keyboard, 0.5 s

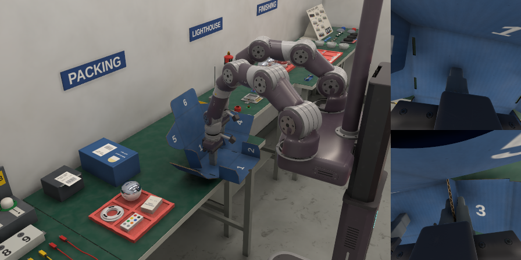R 89 849 1517, -3 100 2, 53 0 85, 8. L 50 896 1374, 0 100 0, 53 0 85, 0. Base. Camera 911, -2 47 88, 100 3 0

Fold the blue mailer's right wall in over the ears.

R> d15 f16 s11 i4 j10 x1
